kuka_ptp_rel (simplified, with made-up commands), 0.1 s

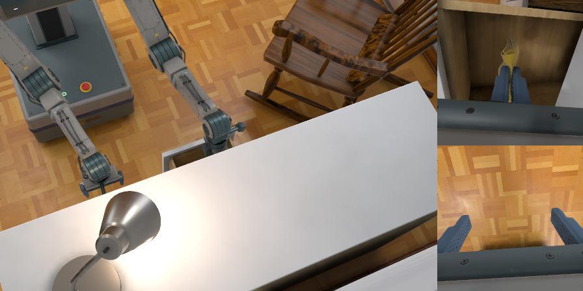R joints 41 -20 56 -15 -99 11, 692 -22 462, 0 0 -100, 0 -100 0, 110. L joints 48 11 62 9 -97 85, 777 352 558, 23 0 -97, 97 0 23, 4. Torso joints 413. Camera 1299 -22 2216, -32 22 -92, 39 92 9

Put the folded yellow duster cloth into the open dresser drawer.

L: PTP_REL {A1 -0.11, A2 -0.21, A3 -2.41, A4 -0.12, A5 2.96, A6 -0.27}
L: GRIP(0.5)
